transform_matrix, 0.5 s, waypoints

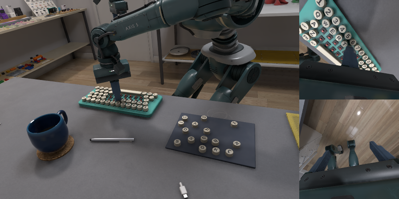R 381 -166 186, 0 0 -100, 0 -100 0, 110. L 532 186 41, 0 0 -100, 99 -16 0, 0. Base. Camera 648 794 385, -30 -80 -52, -91 41 -10
right matrix: 1.000 -0.001 0.001 0.381 -0.001 -1.000 0.001 -0.166 0.001 -0.001 -1.000 0.186; gripper: 0.110
left matrix: 0.158 0.987 -0.004 0.532 0.987 -0.158 -0.003 0.186 -0.004 -0.004 -1.000 0.041; gripper: 0.000
base: 0.000 0.000 0.000

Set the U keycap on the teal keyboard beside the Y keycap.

right matrix: 1.000 -0.001 0.000 0.382 -0.001 -1.000 0.000 -0.166 0.000 0.000 -1.000 0.186
left matrix: 0.160 0.987 0.004 0.533 0.987 -0.160 0.000 0.186 0.001 0.004 -1.000 0.046
